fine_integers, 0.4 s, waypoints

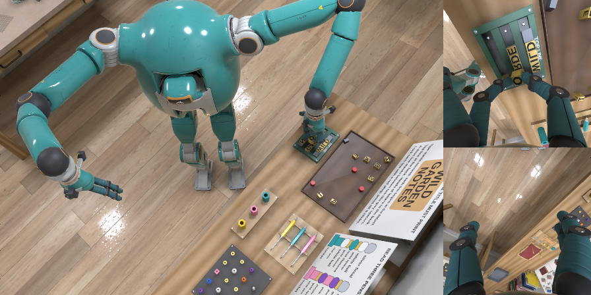R 529 -228 339, 0 0 -100, 0 100 0, 126, tips 0 -75 146, 12 74 147, -12 74 147. L 233 455 69, 5 5 -100, 89 45 7, 57, tips 0 15 145, 12 -104 128, -12 -13 148. Base. Camera 910 274 1361, -45 -11 -89, 0 99 -12
52891,-22837,33897,-2,31401,24,12610,0,-7490,14558,1151,7363,14674,-1152,7364,14674,23315,45505,6916,16421,26562,1038,5664,0,1541,14492,1152,-10351,12791,-1152,-1315,14766,0,0,0

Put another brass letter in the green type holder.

52897,-22815,33908,-4,31396,17,12610,0,-7487,14560,1152,7360,14675,-1152,7360,14675,20583,43811,5494,16882,26214,1314,4172,0,1075,14291,1152,-10304,12843,-1152,-576,14433,7,20,1
